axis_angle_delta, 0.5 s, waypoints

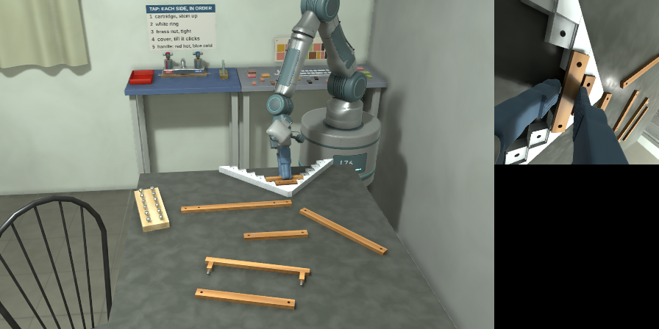R 427 -333 788, 56 1 -83, 83 1 56, 26. Base. Camera 1830 -664 1584, -88 12 -46, 14 99 0

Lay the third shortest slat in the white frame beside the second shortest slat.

position: 3.4 -0.9 4.1; rotation: -0.45 0.85 0.28 0.4
base: 0.0 0.0 0.0
